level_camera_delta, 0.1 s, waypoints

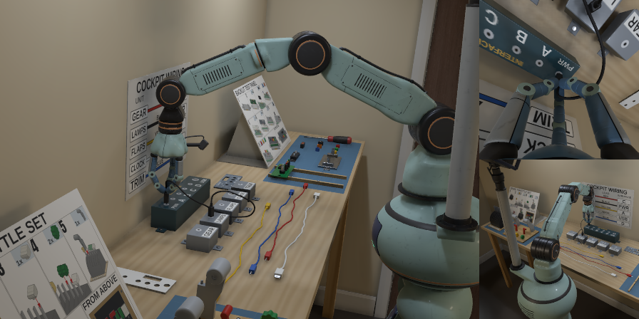R -148 529 1476, 0 100 -1, -22 -1 -98, 3, tips 0 -9 147, 7 4 146, -10 6 147. Base. Camera 636, 2 29 96, 100 -7 0

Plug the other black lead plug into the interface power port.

R500514500501500499497t500501499i499499500m502499499 B499500500
